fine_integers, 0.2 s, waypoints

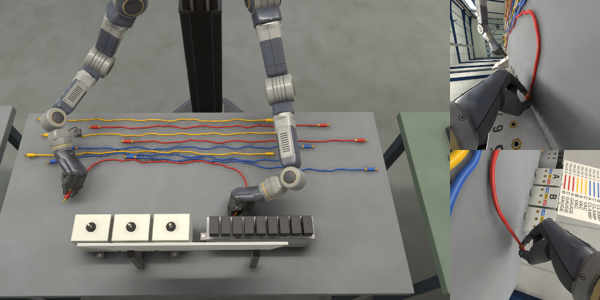R 603 -418 42, 73 -33 -60, 44 90 3, 0, tips 13 36 124, 16 58 126, 7 45 63, -10 41 57, -22 41 51. L 679 117 12, 63 -38 -68, 48 88 -5, 1, tips 14 -36 123, 16 -59 125, 7 -45 63, -10 -42 56, -22 -42 51. Base. Camera 1076 81 1202, -47 1 -88, 1 100 0
60335,-41846,4157,5157,21614,-2125,32,1343,3607,12418,1599,5781,12556,655,4497,6277,-1019,4148,5659,-2173,4134,5142,67906,11746,1165,5552,22669,-3061,134,1386,-3555,12326,1576,-5895,12475,664,-4483,6264,-1007,-4219,5601,-2209,-4229,5092,0,0,0

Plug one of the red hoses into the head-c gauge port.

59956,-40770,4510,3390,21797,-1249,13,1616,5177,11861,1866,4168,11955,651,4509,6274,-1011,4285,5579,-2124,4099,5147,67842,11757,662,5585,22741,-3030,0,1554,-4060,12166,1661,-5258,12254,656,-4500,6313,-1054,-4167,5669,-2175,-4231,5076,-17,15,0
